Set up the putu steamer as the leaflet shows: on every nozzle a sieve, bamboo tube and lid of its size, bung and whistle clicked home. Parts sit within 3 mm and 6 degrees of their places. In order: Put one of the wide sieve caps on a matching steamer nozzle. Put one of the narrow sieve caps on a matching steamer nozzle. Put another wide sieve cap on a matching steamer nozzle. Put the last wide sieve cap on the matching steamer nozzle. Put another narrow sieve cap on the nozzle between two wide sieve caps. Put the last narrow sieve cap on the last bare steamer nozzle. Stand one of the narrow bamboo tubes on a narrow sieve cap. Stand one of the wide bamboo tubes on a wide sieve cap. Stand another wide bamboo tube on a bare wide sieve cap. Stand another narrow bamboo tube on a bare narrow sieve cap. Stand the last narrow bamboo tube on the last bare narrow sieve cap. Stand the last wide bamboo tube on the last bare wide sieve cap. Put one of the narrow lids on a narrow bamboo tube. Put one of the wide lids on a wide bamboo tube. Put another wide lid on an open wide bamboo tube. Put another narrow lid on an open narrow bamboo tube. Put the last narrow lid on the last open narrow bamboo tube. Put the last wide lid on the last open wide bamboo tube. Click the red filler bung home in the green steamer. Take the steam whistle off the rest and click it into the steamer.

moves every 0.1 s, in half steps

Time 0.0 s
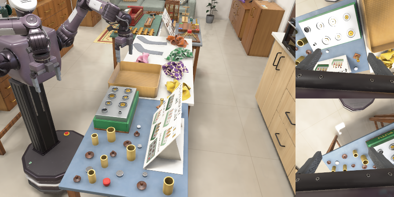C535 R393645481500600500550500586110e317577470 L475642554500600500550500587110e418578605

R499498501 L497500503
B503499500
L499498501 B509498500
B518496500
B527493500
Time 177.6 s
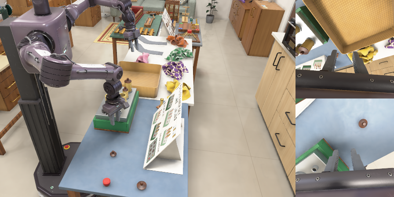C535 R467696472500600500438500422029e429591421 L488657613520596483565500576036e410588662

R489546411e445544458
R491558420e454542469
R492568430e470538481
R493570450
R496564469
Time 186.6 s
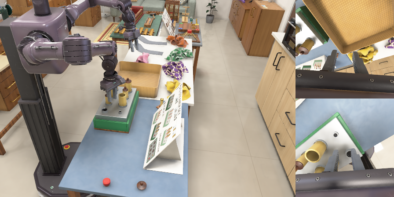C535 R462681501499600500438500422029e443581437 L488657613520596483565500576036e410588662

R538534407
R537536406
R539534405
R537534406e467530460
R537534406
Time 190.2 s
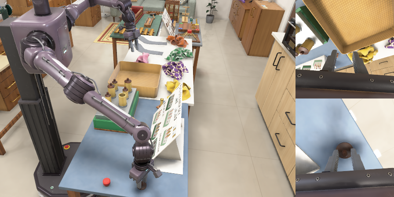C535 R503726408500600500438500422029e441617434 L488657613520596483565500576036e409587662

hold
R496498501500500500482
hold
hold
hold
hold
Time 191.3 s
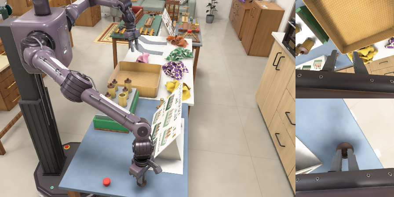C535 R502720409500600500438500422012e440613431 L488657613520597483565500576036e409587662

R481426554
R477430576
R475442589
R474454595
R474462598
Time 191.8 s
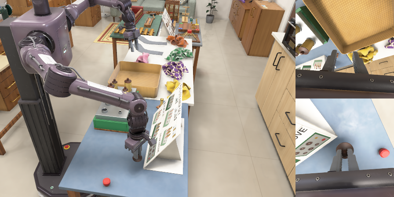C535 R497704431500600500438500422012e430601421 L488657613520596483565500576036e409587662

R473464599
R470466599
R473466599e513486512
R473466599e520484517
R473466599e523490520
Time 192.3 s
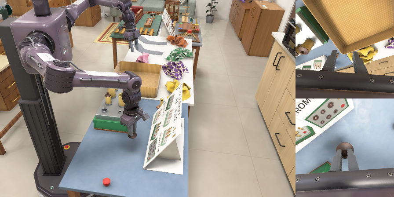C535 R489694459500600500438500422012e431598421 L488657613520596483565500576036e410588662

R471466600e530490525
R471468597e535486531 Le506496498
R473468599500500500500e540470542
R471468597e540470545
R473464599e541462552
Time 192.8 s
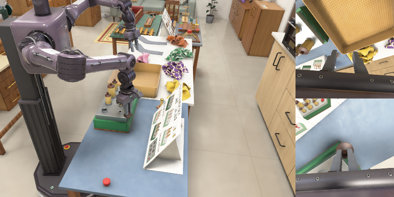C535 R483685486500600500438500422012e439592430 L488657613520596483565500576036e410588662

R473466599e542466559
R473466599e540466566
R471468597e535466567
R471470595e532472570
R475472589e527468573
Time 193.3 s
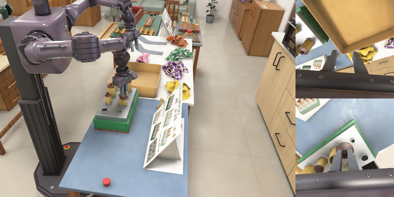C535 R475677514500600500438500422012e449582447 L488657614520596483565500576036e410587662

R478478575e520470568
R484488554
R488496535
R492498515
R497498503
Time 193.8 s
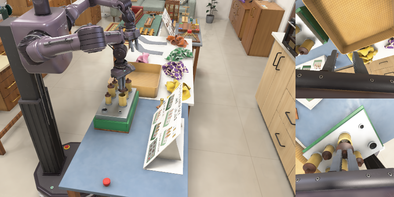C535 R472675525500600500438500422012e453578459 L488657614520596483565500576036e410587662

hold
hold
hold
hold
R497500497
R498500494
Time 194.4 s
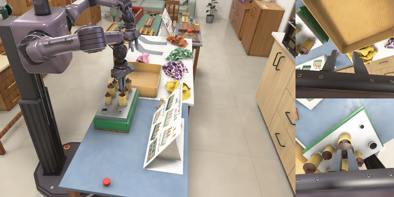C535 R473675525500600500438500422012e453578459 L488657614520596483565500576036e410587662

hold
hold
hold
R499514499
R499528499
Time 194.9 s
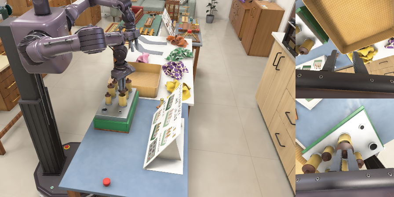C535 R473677525500600500438500422012e453579459 L488657614520596483565500576036e410587662

R497530497
R499522499
R497516497
R497512497
R499508499
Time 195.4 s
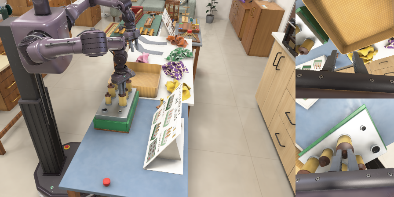C535 R473683525500600500438500422012e454582459 L488657614520596483565500576036e410587662

R499504499
hold
R496500498
hold
hold
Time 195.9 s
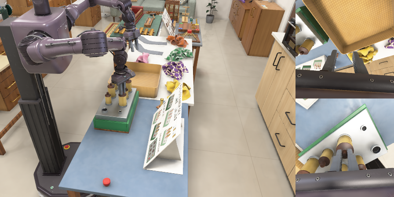C535 R473683525500600500438500422012e454583459 L488657614520596483565500576036e410587662

R499500499500500500512
hold
hold
R497500497
hold
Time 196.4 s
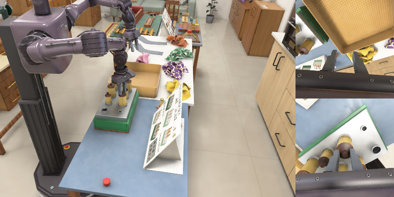C535 R473683525500600500438500422024e454583460 L488657614520596483565500576036e410587662

hold
R497494497
R497476497
R498458491500500500524
R496454471e483472475
R492462446e475476453
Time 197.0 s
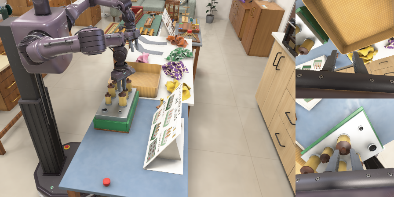C535 R472676522500600500438500422024e452579456 L488657614520596483565500576036e410587662

R491486420e469492434
R491512402e464506423
R489528397e461518422
R491536399e459520429
R491540402e457522436
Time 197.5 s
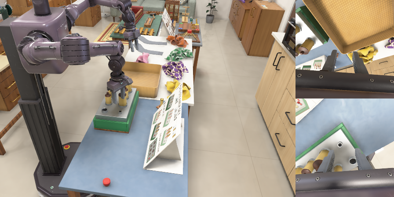C535 R470680497500600500438500422048e441580436 L488657613520596483565500576036e410587662

R490540404e453524438
R489542403e450528440
R489542403e447536443
R491542402e443546444
R491542402e441552451
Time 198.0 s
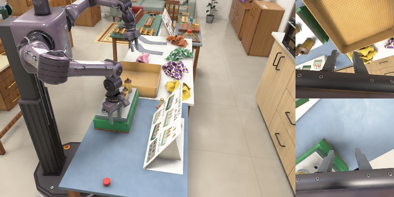C535 R468691471500600500438500422048e426590419 L488657613520596483565500576036e410587662

R491540402e440542459
R491540402e441538467
R492540403e448532474
R490542404e452528479
R490540404
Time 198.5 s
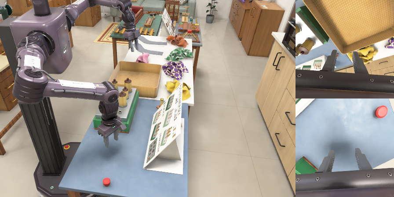C535 R466703443500600500438500422048e409600409 L488657613520596483565500576036e410588662

R490540404
R490542404
R489542406
R491538414
R493534429
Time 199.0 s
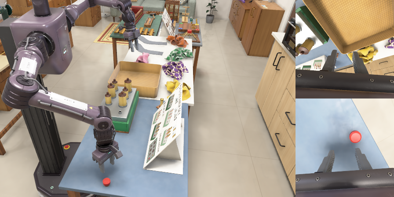C535 R463715417500600500438500422048e403604407 L488657613520596483565500576036e410588662

R496528450
R496520469
R497510487
hold
hold
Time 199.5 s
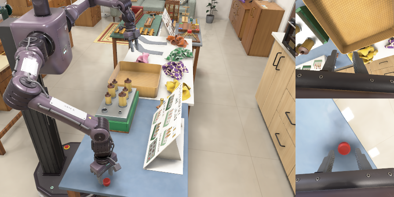C535 R463720409500600500438500422048e403605408 L488657613520597483565500576036e410588662

hold
hold
R500498503
R498498504
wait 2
R499498501
hold
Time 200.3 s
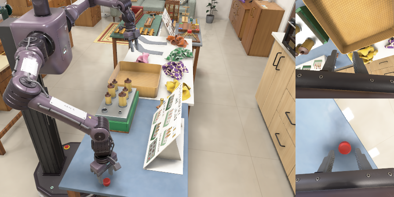C535 R463720410500600500438500422048e403605408 L488657613520596483565500576036e410588662

R499506501
R499520499
R499528499
R497526500
R499518501
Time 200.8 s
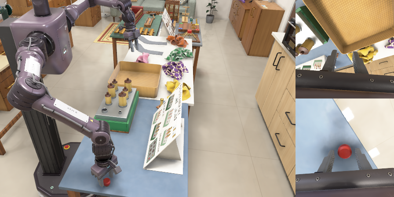C535 R463725410500600500438500422048e407606409 L488657613520596483565500576036e410588662

R499510501
R499504501
hold
hold
R499498501500500500482
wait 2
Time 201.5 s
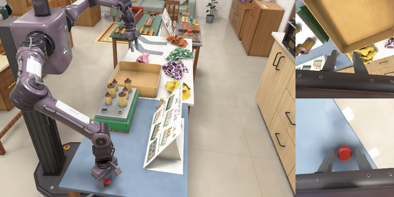C535 R463727410500600500438500422048e408607409 L488657613520596483565500576036e410588662

hold
hold
hold
R499494501500500500490
R498482510500500500490
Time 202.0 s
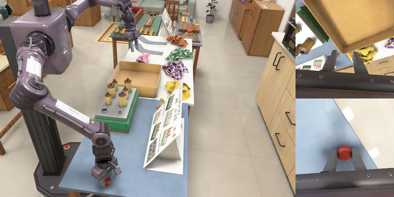C535 R463726410500600500438500422033e408607409 L488657613520597483565500576036e410588662

R496470522500500500490
R490462549
R484458576
R484458591
R484460597500500500500
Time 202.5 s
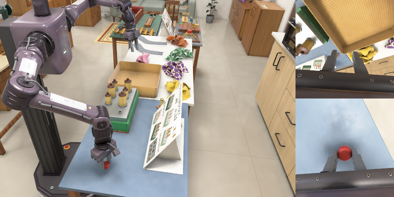C535 R460716428500600500438500422033e402605407 L488657613520596483565500576036e410588662

R484462600
R484462600
R484464600
R484464600
R481464599e550490514
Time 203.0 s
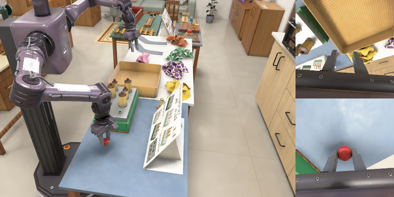C535 R456706455500600500438500422033e408604409 L488657613520597483565500576036e410588662

R481464599e561488524
R483464598
R483464598
R483464598
R484464600
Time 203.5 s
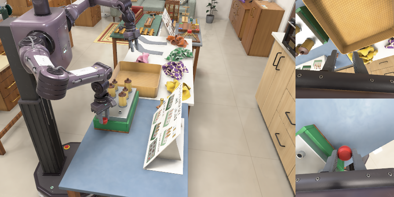C535 R452696483500600500438500422033e425602417 L488657613520597483565500576036e410587662

R482466601e585476566 Le504500499
R481470599e586464582
R484480591e575460585
R485492577e559470579
R490504552
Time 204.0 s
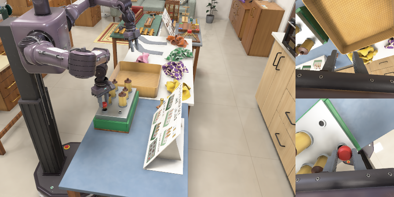C535 R449691507500600499438500422033e446593438 L488657614520596483565500576036e410588662

R493514528
R495512510
hold
hold
hold
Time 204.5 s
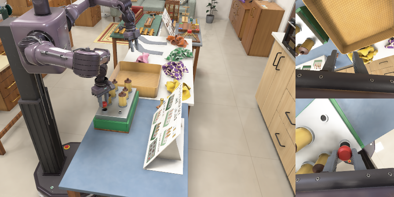C535 R448693510500600500438500422033e449595443 L488657613520596483565500576036e410588662

hold
hold
R499500496
hold
hold
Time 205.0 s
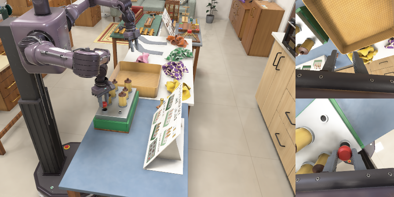C535 R448693510500600500438500422033e449595442 L488657614520596483565500576036e410588662

hold
R497512497
R497522497
R499522499
R500516497
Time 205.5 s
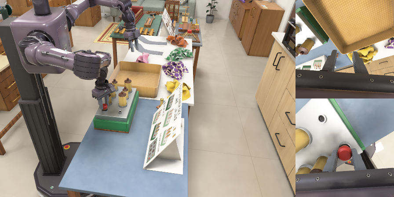C535 R448697509500600500438500422033e449597443 L488657614520596483565500576036e410588662

R497514497
R497512497
R499512499
R499514499
R499512499
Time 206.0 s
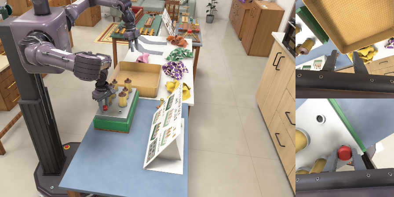C535 R448700509500600500438500422033e450599443 L487657614520596483565500576036e410588662

R497514497
R497518497
R497520497
hold
hold
R497506497
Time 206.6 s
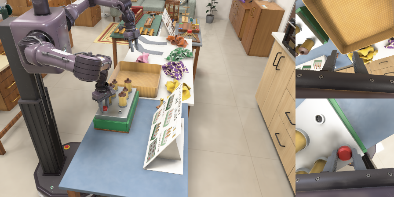C535 R448701509500600500438500422033e450600443 L487657614520596483565500576036e410588662

R497502497
R497498497
R497496497
hold
hold
R496498498
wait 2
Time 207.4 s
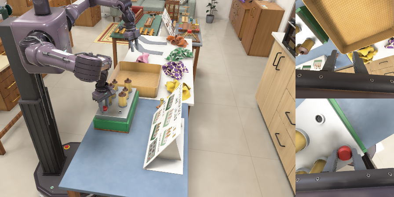C535 R448701509500600500438500422033e450600443 L488657614520596483565500576036e410588662

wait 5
R497498497500500500512
hold
hold
hold
R499500499
hold
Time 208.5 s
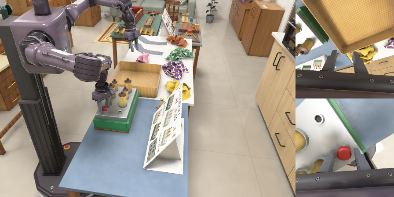C535 R448701509500600500438500422045e450600443 L488657614520596483565500576036e410588662

R500496500 L500502494
R499476499 L510512481
R499458493500500500526 L522524465
R501448477 L536538447
R508448458 L548550434500498500500
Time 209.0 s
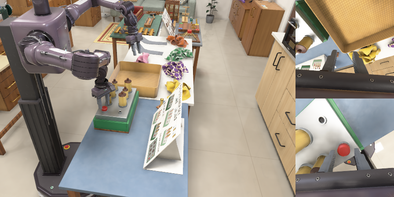C535 R448693508500600500438500422045e448595440 L493663607520597483565500576036e417587659

R517462434 L553556427
R521480418 L553556424
R520496408 L551556425501498499500e578506437
R521508406 L551556428
R523514408e434506446 L553554427499498499500
